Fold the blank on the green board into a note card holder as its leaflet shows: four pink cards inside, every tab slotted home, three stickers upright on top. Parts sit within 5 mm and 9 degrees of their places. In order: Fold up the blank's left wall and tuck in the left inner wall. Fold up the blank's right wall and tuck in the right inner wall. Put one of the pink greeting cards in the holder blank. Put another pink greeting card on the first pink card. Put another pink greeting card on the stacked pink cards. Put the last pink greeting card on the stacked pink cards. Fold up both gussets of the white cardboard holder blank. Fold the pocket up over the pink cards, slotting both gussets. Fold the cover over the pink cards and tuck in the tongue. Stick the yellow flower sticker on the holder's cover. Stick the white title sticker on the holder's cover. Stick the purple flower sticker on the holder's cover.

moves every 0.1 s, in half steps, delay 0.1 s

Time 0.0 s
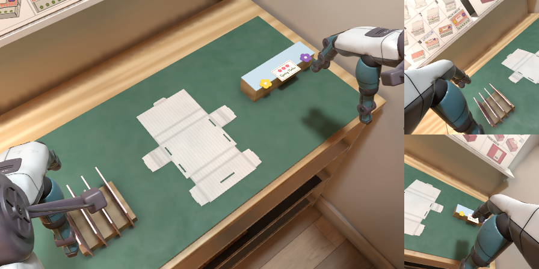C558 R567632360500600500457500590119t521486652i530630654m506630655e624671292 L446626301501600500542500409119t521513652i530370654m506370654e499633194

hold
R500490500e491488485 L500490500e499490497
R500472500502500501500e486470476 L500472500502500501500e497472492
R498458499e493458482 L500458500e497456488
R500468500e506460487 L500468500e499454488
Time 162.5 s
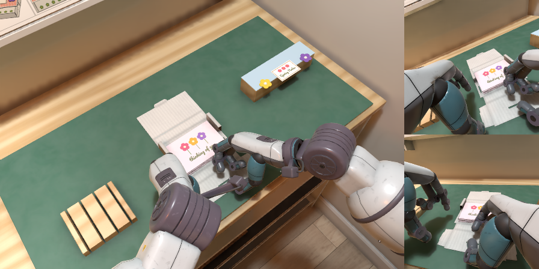C558 R511685339449581472445494583008t524538633i526578635m508554593e644675269 L490679329515598515559503419053t522493653i522393655m509446593e452640193

L516512494t500496499i500505494e504506502
L515512496t500496497i500504492e506506501
L515512496t500495494i500503493
L511508496t500495493
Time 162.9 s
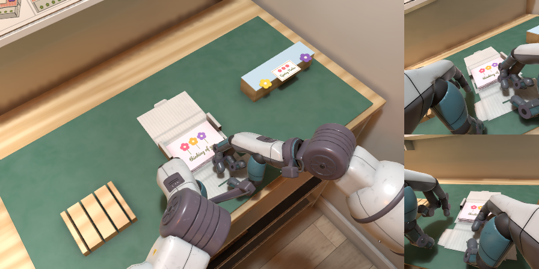C558 R511685339449581472445494583008t524538633i526578635m508554593e644675269 L494682328515598515559503419044t522488652i522400649m509446593e453641193

Lt500497494
Lt500498497i500501500
Lt499499497i500500499
Lt500500498i500500499
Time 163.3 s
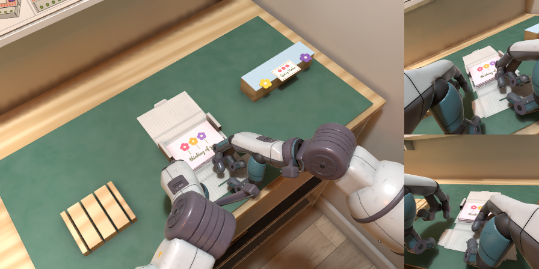C558 R511685339449581472445494583008t524538633i526578635m508554593e644675269 L495683328515598515559503419038t522483645i522402645m509446593e454642192

Li500499500
L499500502
hold
hold
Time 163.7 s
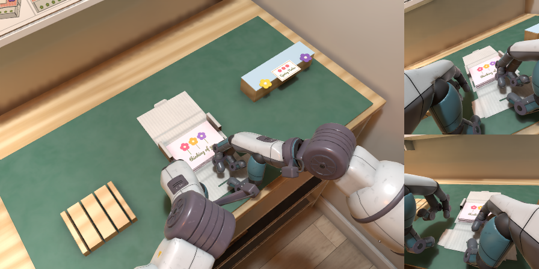C558 R511685339449581472445494583008t524538633i526578635m508554593e644675269 L495683328515598515559503419038t522482643i522401645m509446593e454642192

hold
R497518501 L501518498
R497538503500502500500e512498508 L502536496500502500500
R497542503e516498507 L502540496
R498530504 L501528498
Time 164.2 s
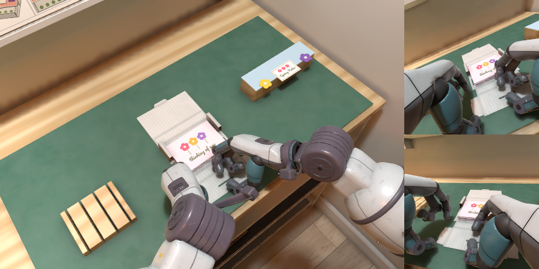C558 R510689339449582472445494584008t524538633i526578635m508554593e645675269 L495687327515598514558503419038t522482643i522401645m509446593e455643191

R500520500 L500514500
hold
Rt497499502
Rt496498503
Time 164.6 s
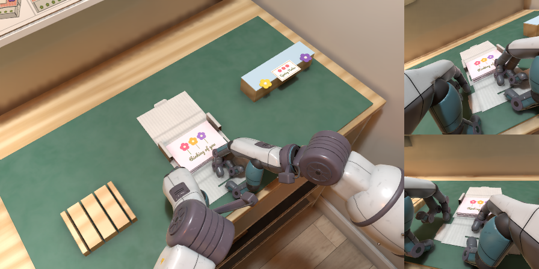C558 R510691339449581472446494584007t527539631i526578635m508554593e646675270 L495690327515598514558503419037t522481643i522401645m509446593e456644191

Ri500501501 Lt501499497i501502497
R497516501t495498504 L497506501498500499500t500498500i500503500
Rt495497504 L497508503496500498500t501495499i501506499m500500497
Rt494497504 L498508505t501491498i501509498m500501496
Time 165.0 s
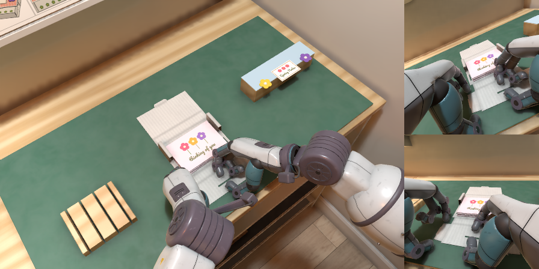C558 R511691339449581472446494584006t527540631i526578635m508554593e646675270 L495690327516598514558502419036t523481641i523403643m509446593e456644191

Rt494496504 L498512505
Rt493496504 L498514504t500490498i501507498m500500496
L499512502i501506499m500500496
Rt492496504 L497512501t500495499i501506498m500500496
